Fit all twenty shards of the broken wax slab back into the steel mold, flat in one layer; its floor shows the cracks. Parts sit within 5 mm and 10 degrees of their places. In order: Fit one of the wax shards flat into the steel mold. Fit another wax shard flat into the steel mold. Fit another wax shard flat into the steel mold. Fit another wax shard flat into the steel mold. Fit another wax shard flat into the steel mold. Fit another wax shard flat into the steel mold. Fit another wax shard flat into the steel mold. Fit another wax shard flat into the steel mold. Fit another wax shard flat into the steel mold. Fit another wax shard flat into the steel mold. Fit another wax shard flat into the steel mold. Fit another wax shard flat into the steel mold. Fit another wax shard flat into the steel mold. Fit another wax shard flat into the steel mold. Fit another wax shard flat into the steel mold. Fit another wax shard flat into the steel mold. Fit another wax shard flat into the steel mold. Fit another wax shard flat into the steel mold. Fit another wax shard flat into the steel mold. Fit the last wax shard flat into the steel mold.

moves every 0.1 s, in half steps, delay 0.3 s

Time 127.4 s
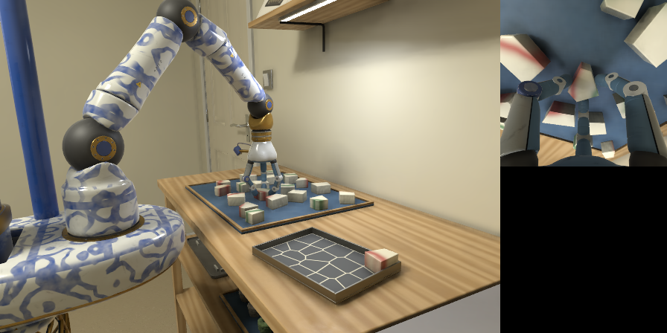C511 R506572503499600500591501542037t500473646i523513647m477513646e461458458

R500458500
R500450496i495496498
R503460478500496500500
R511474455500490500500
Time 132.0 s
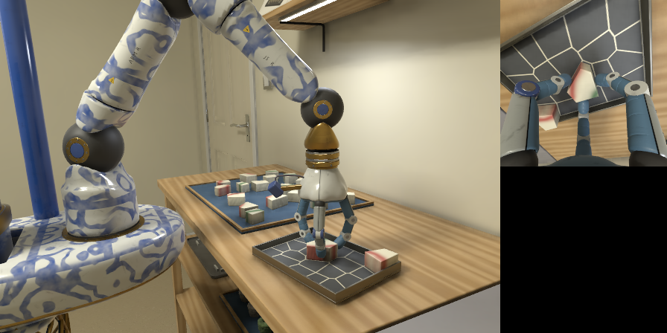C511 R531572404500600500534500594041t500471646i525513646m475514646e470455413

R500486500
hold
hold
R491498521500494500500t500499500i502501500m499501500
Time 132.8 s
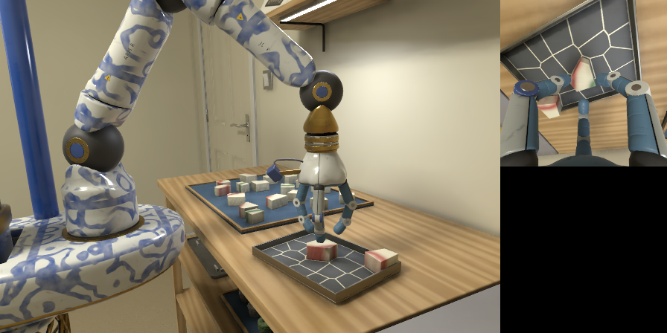C511 R530565405500600500532499595043t500470646i526514646m474515646e466452414

R451488619500472500500
R449490619500472500500
R449494621502472502500
R451498619502472502500
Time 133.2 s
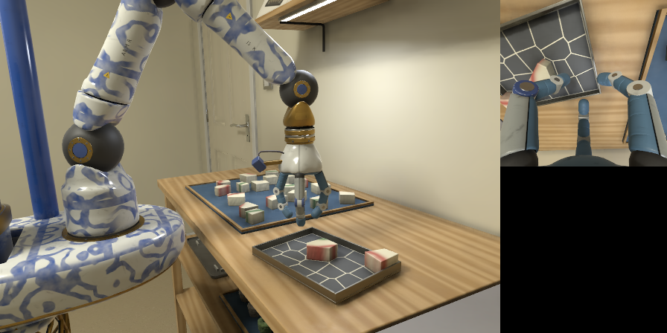C511 R522563424500600500517500599045t500469646i527515646m473516646e459448421

R451500619502472502500
R449500617500472502500
R449500619500472500500
R449500619502472500500
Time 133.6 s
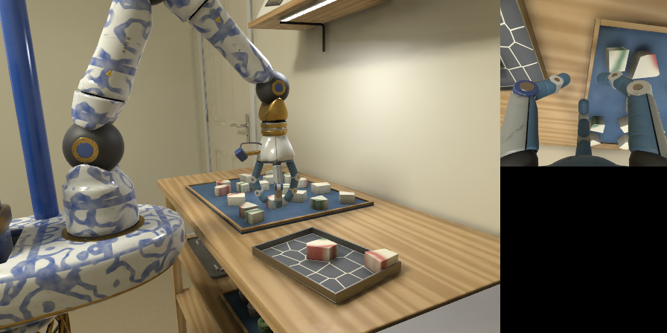C511 R511562449500600500497500600045t500469646i527515646m473516646e453445428

R449500619502472502500
R451500617502472502500
R451500619502472500500
R449502621502472500500
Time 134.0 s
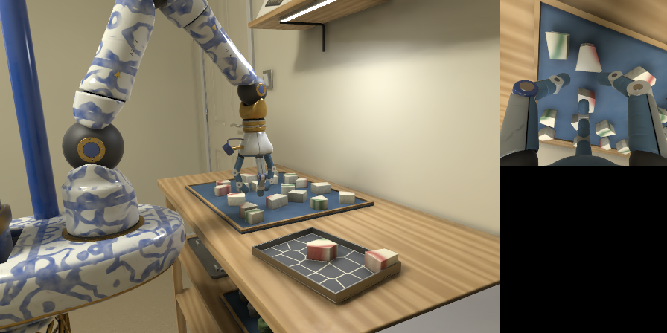C511 R500562474500600499477501597045t500469646i527515646m473516646e452445435

R449504621502472500500
R449508619502472500500
R451512617502472500500
R451512613502474500500
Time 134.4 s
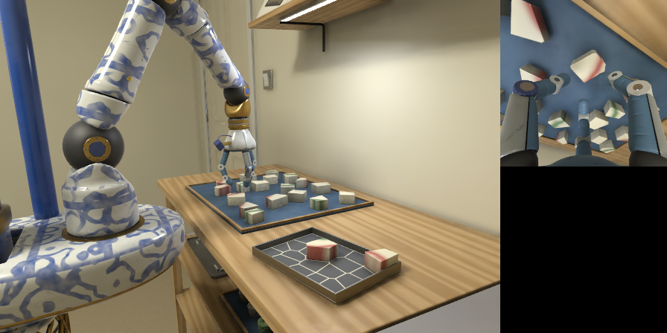C511 R489562498500600499458501591045t500469646i527515646m473516646e454449445

R456512606502476500500
R465510582502480500500
R477506555502486500500
R488502525
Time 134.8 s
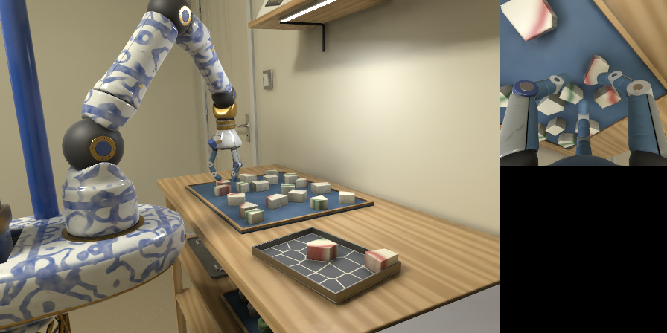C511 R480564520500600499442500582045t500469646i527515646m473516646e457456459

R498500508
hold
hold
hold
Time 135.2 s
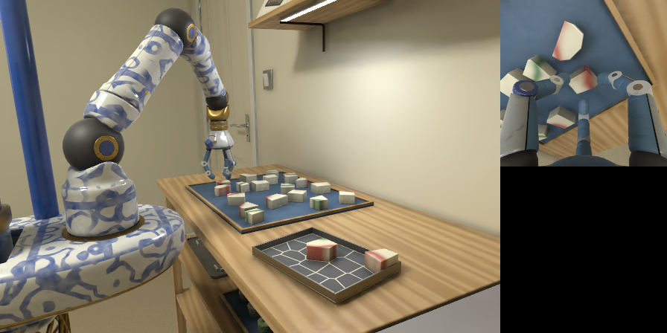C511 R473565535499600499432500574045t500469646i527515646m473516646e458461467

hold
R500506498
R500512498
R500524498
R500530498
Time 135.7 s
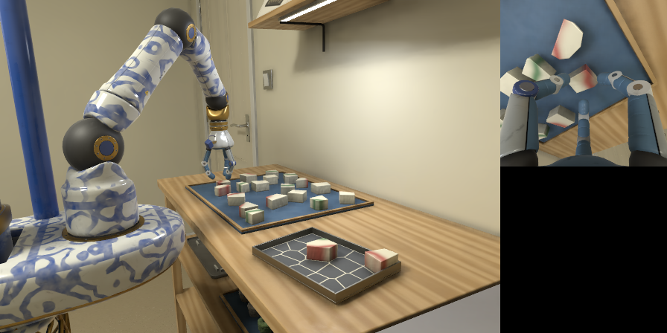C511 R473565536499600500432500574045t500469646i527515646m473516646e458461467

R500522500
R500508500
hold
hold
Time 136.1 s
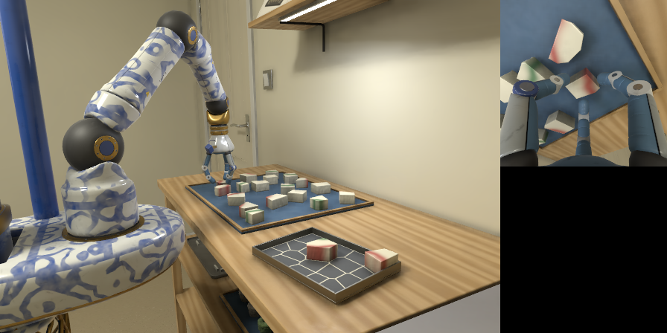C511 R473570535499600500432500574045t500469646i527515646m473516646e459463468

Rt500504500i496498500m503498500
hold
Rt500504500i496498500
Rt500504500i496498500m503498500
Rt500504500i496498500
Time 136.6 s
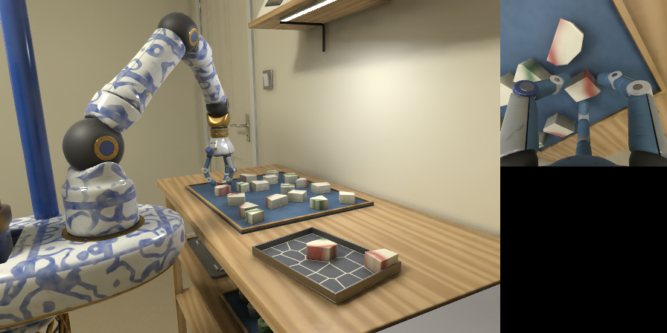C511 R473571535499600500432500574044t500470646i526515646m474515646e459463469

Rt500499500i496498500m499500500
Rt500501499i498499499m502499499
Rt500505498i495497498m506496498
Rt500507498i495497498m508495498
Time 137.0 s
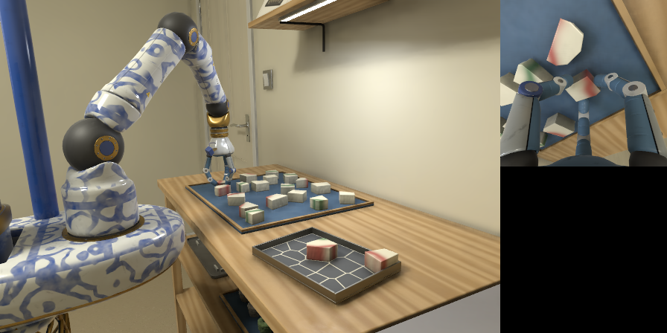C511 R473571535499600500433500574036t500475647i522512647m476514646e459463469

hold
R500494500i495497498m507495497
R500482500
R500466500
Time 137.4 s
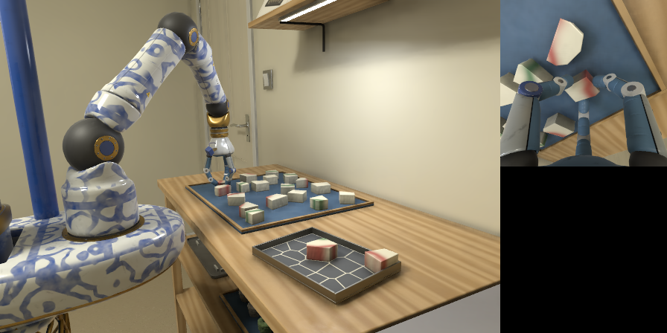C511 R473571535499600500433500574034t500475646i520511646m477514646e459463469

R500452498
R503452488500506500500t500506498m507494497
R508468468500520500500i494497497
R516482439500540502500
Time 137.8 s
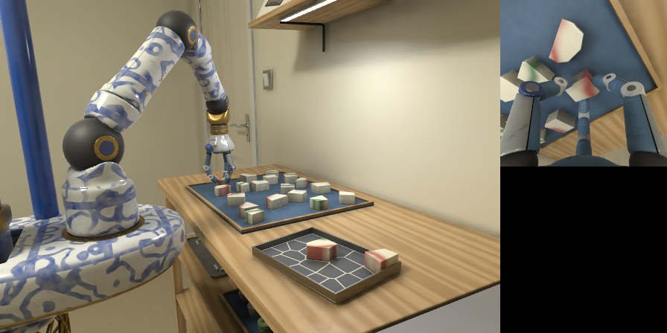C511 R473568535499600500433500574033t500475646i520511646m477514646e458462467

R526482407500560502500
R529478385500572500500
R531476376500578500500
R531482376498580502500
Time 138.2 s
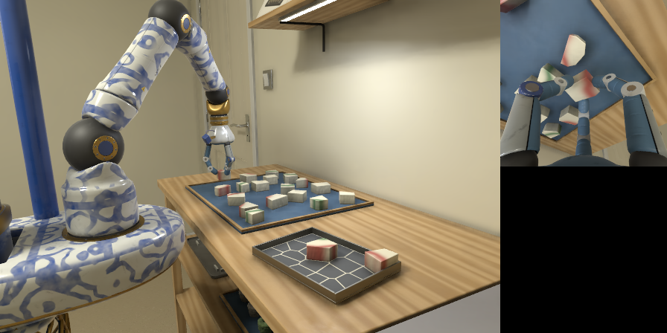C511 R475561529499600501444499583033t500475646i520511646m477513646e455456461

R532490374498582502500
R531498376498580502500
R532500374498582502500
R533500374498582502500
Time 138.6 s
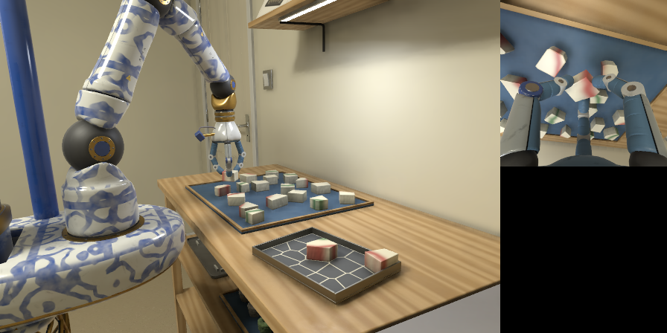C511 R481557508500600502488498599033t500475646i520511645m477513646e448446446

R533498376498580500500
R531498376498580500500
R531500376498580502500i495498499m507493497
R532502374498580502500
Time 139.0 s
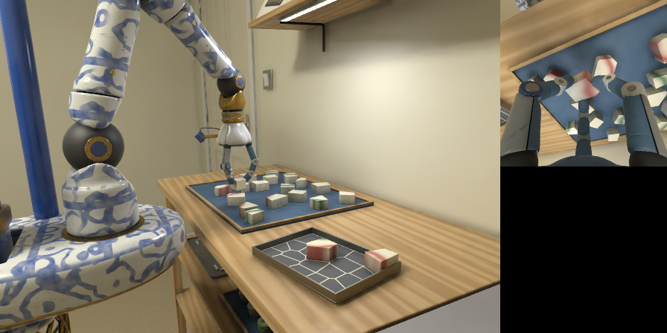C511 R487556482499600501545499589033t500475646i520511645m477513646e441442435

R533502376498580500500
R532504374498580500500
R533508374498580500500
R531512378498578502500
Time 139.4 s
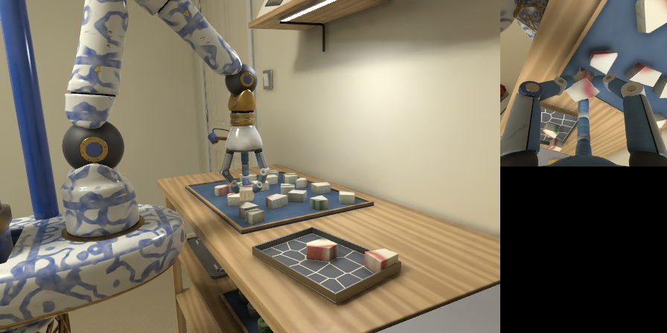C511 R495556453499600502590500543033t500475646i520511646m477513646e438440429

R531512382496576502500
R526508401496562500500
R520506427498546500500
R513504457498528500500
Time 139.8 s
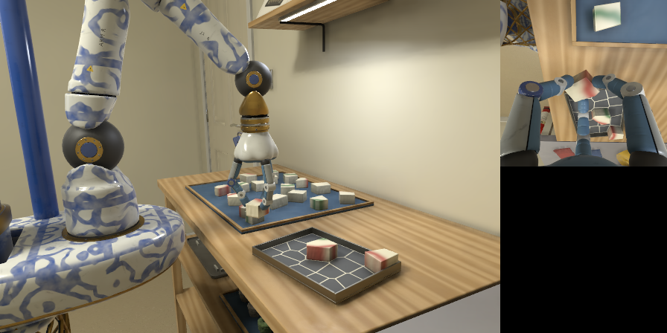C511 R502558427499600502599501486033t500475646i520511646m477513646e441441425

R507500480
Rt500507498i496497498
hold
hold
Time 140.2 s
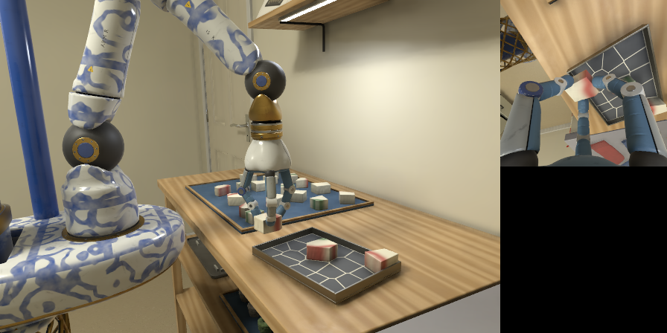C511 R506559411499600502588502452033t500475646i520511646m477513646e447442422

R500514502498496502500
R500530502498494504500
R500538502
R500536500
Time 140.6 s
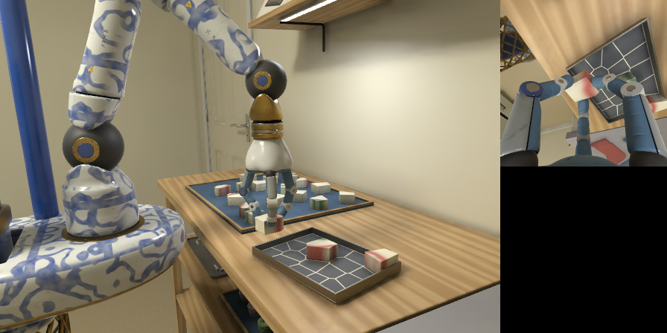C511 R506559410499600501588501452033t500475647i520511646m477513646e447442422

R500528498
R500520500
R498516500i497498499
R494516500
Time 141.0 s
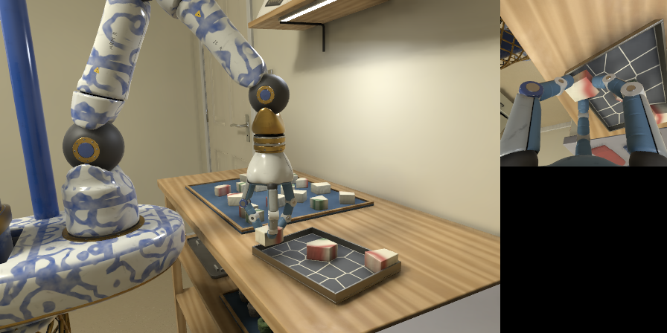C511 R506566411497600500589502454033t500475647i520511646m477513646e453444423

R496514500
hold
R500502500
hold
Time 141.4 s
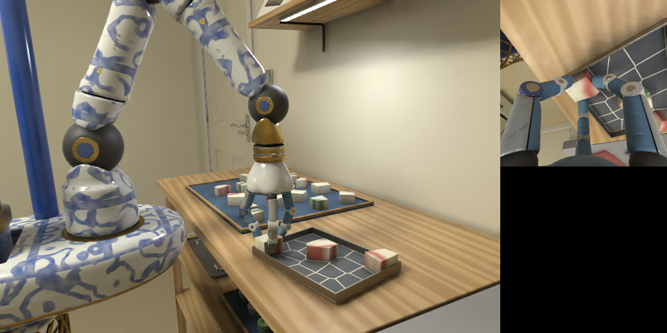C511 R506570410498600500589502454033t500475647i520511646m477513646e455446423

hold
Rt500505498i498498499m506495498
Rt500502499i499499499m502498499
Rt500499500i501500500m499500500
Rt500499500i501501500m499501500
Rt500498500i502501500m498501500
Rt500498500i502502500m498501500
Rt500497500i503502500m497501500
Ri503502500m499500500
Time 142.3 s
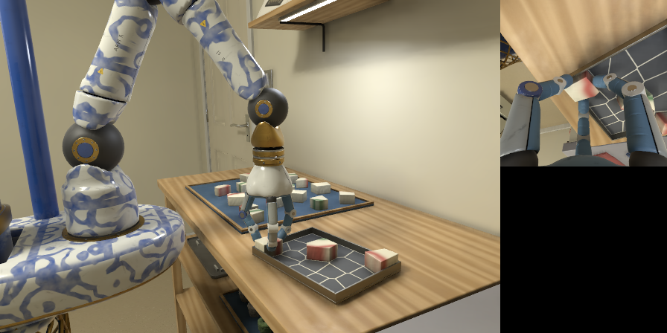C511 R506571410498600500589502454038t500473647i522512646m475514646e456446423

Ri503502500
R500496500m501500500
R500490500
R498472500
R498460500
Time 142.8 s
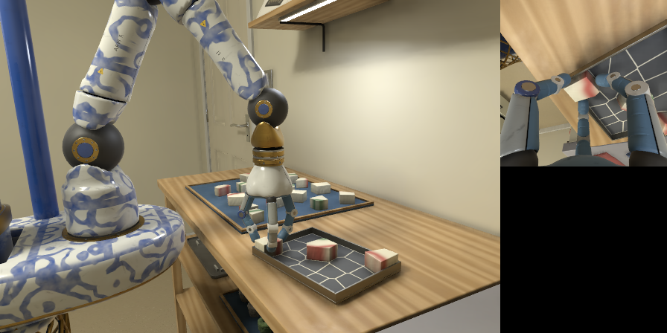C511 R506571410498600500589502454043t500470647i525514646m473515646e456446423

R500470500
R500488500
hold
hold
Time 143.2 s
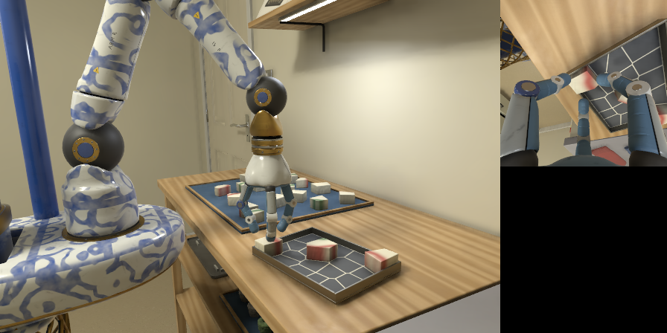C511 R505565410498600500589502454043t500470647i526515646m474515646e452444423

R501498522500494500500t500495500i504502500m496502500
R501496550500486500500
R501492584500478500500
R500488608502474500500
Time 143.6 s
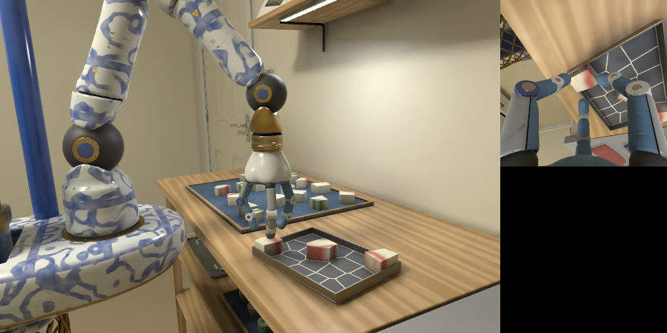C511 R505565410498600500589502454043t500470647i526515646m474515646e451444423

R501488624502470500500
R500490628502468500500
R500494630502468500500
R498498630502468500500
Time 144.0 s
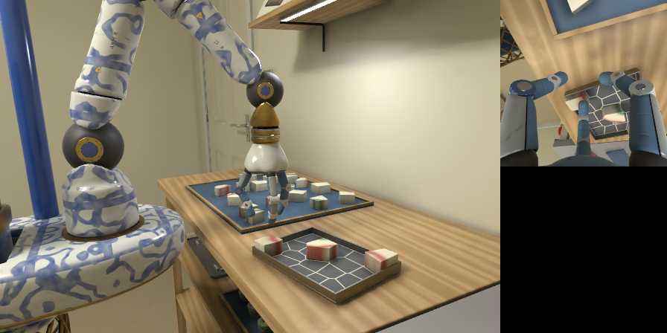C511 R505563429498600500595502469052t500465647i530517646m470517646e449443427

R498500630502468500500
R500500632502468498500
R500498630504468498500
R500498630504468500500
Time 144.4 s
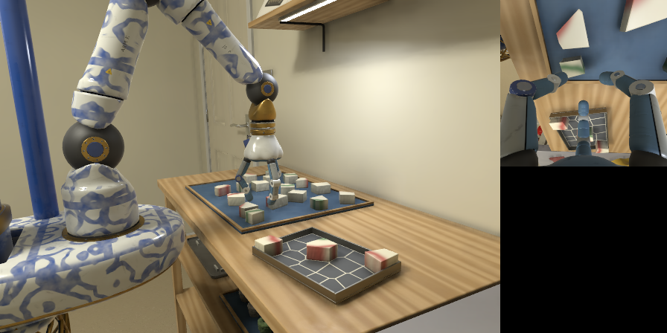C511 R505562456498600499600502493052t500465647i530517646m470517646e449444434

R500500630502466500500
R500502630502466498500
R500506630502468498500
R498510628502468498500
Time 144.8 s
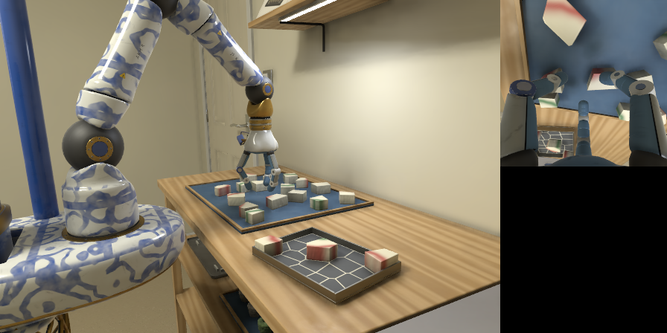C511 R505562480498600500599502513053t500465647i530517646m470517646e454448444

R501516624502470498500
R499514614502472498500
R501512586502478500500
R501508558502484500500
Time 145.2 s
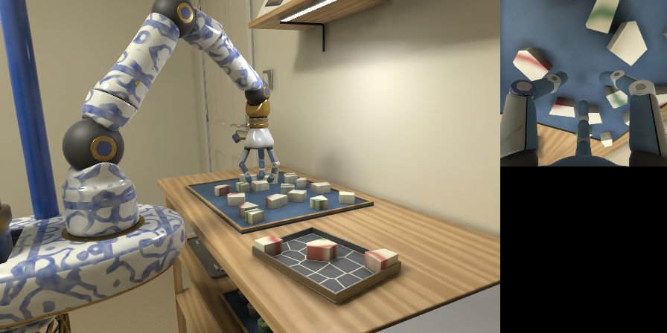C511 R504563511499600499592502539053t500465647i530517646m470517646e459456457

R502504528
R501500510502498498500
hold
R500500498
